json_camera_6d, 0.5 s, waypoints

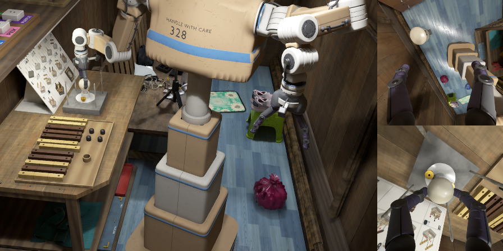R -508 -205 1947, -7 82 57, 42 54 -72, 46, tips 0 -31 146, 0 32 146. L 253 31 1114, -7 81 58, -91 -29 29, 126, tips 0 75 146, 0 -74 147. Base. Camera 1113, 7 -82 -57
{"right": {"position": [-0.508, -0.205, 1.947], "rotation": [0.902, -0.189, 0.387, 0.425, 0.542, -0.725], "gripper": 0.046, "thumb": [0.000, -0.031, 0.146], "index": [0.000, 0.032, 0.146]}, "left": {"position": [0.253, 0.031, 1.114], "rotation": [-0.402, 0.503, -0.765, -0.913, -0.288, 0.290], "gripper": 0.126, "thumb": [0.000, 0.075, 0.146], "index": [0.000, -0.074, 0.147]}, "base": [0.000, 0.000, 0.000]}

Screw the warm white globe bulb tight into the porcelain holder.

{"right": {"position": [-0.507, -0.205, 1.947], "rotation": [0.863, 0.339, -0.374, -0.499, 0.464, -0.732], "gripper": 0.031, "thumb": [0.000, -0.014, 0.141], "index": [0.000, 0.006, 0.139]}, "left": {"position": [0.253, 0.031, 1.114], "rotation": [-0.402, 0.504, -0.764, -0.913, -0.288, 0.290], "gripper": 0.126, "thumb": [0.000, 0.075, 0.146], "index": [0.000, -0.074, 0.147]}, "base": [0.000, 0.000, 0.000]}
